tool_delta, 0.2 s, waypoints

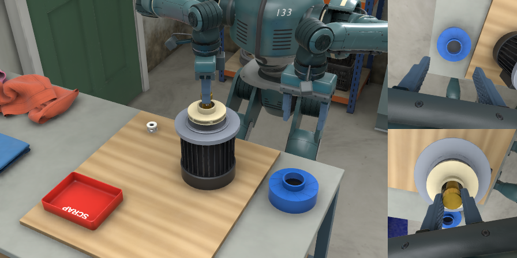R 8 665 1064, -1 100 0, 6 0 100, 28. L 228 664 944, -1 100 0, -88 -1 48, 70. Base. Camera 936, -2 59 81, 100 3 0

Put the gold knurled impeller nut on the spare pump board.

R500500497499499445472 L500500500 B500500500
